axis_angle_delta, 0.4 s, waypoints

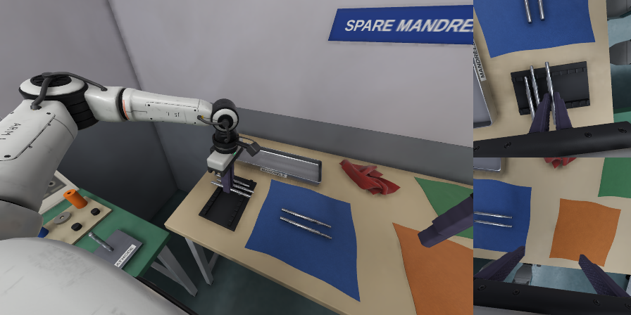R 411 -299 1030, 0 0 -100, 0 -100 0, 128. L 449 208 910, 0 0 -100, -100 0 0, 11. Base. Head 25 40. Camera 147 36 1330, 69 32 -64, 42 -91 0

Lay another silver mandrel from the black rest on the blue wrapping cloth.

right position: 0.0 0.0 0.0
left position: 3.7 -14.8 1.1; rotation: -0.29 -0.01 0.96 1.1; gripper: 0.0
base: 0.0 0.0 0.0
